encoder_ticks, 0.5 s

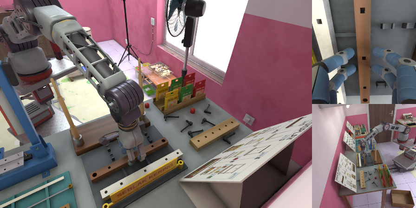R joints 7 64 55 0 62 -161, 1019 -95 51, -1 0 -100, -90 44 0, 33, tips 18 -25 147, 18 24 147, -18 24 146, -18 -25 146. Torso joints 415. Base. Camera 1274 -349 572, -41 65 -64, 85 53 1
2131,2772,2673,2047,2750,216,33,18,-25,147,18,24,147,-18,24,146,-18,-25,146,415,0,0,2048

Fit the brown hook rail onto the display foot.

2131,2784,2682,2047,2723,215,33,18,-25,147,18,23,147,-18,25,146,-18,-25,146,415,0,0,2048
